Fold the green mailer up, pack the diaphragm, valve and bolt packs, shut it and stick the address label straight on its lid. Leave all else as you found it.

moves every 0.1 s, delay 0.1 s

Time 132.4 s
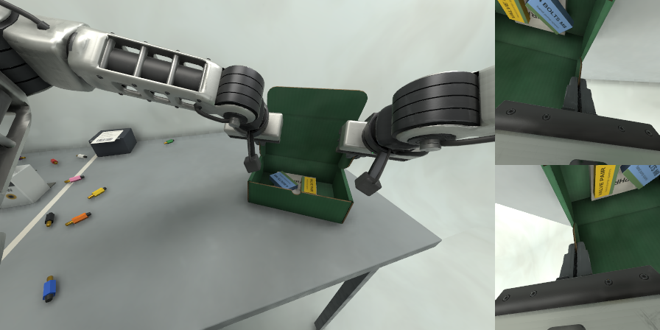C533 R561552333524563574405499532002e597490248 L509551350522563574404501528002e426500309 E518534

R497517488522501494500 L496517489523499493500
R498511493514500496500 L498511493514499495500
L499503498505499498500
hold
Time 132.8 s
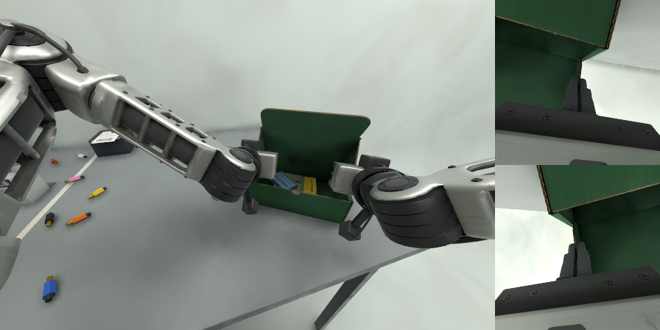C533 R559558328529536589405499532002e596495256 L507558345527536589404502528002e430506313 E518534

R500499500500501501500 L500499500
hold
L500500500500499500522
hold
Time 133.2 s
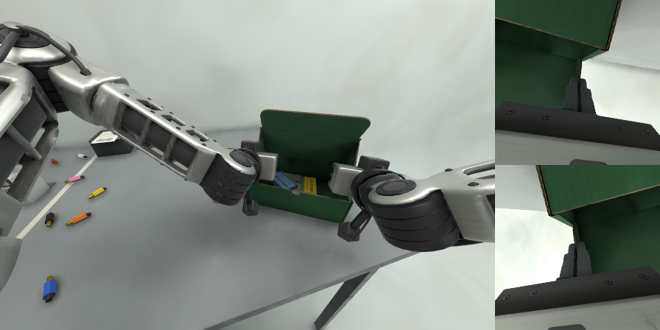C533 R559558328529536588405498532002e596495256 L507558345527536589404502528005e430506313 E518534

hold
L500500500
L499499499499500501500
L497494490492500503500e493487492
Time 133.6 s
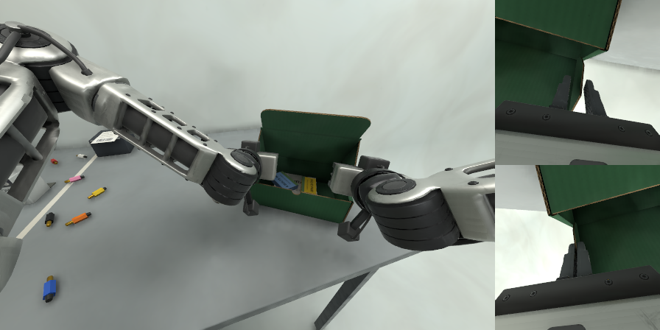C533 R559558328530537588405498532002e596495256 L507558345526536590404502527024e431506314 E518534

L494488480483500505500e486478485
L493484475479501505500
L491484475479501505500
L483486481486501505500
